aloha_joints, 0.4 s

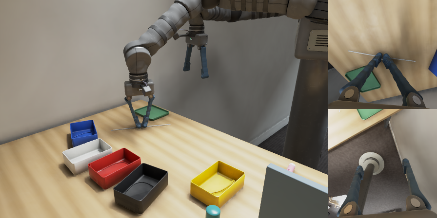R joints 83 -3 -85 81 120 -116 68, 473 135 944, 0 0 -100, 80 -60 0, 124. L joints 98 -7 131 76 -94 -64 85, 572 442 815, 0 0 -100, 81 59 0, 4. Camera 130 1172 1233, 40 -83 -39, -91 -42 -2
[1.716, -0.124, 2.287, 1.328, -1.641, -1.113, 1.476, 0.03, 1.443, -0.054, -1.479, 1.406, 2.100, -2.020, 1.194, 1.00]

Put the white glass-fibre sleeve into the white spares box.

[1.829, -0.153, 2.262, 1.399, -1.675, -1.181, 1.498, 0.05, 1.443, -0.054, -1.479, 1.407, 2.100, -2.020, 1.194, 1.00]
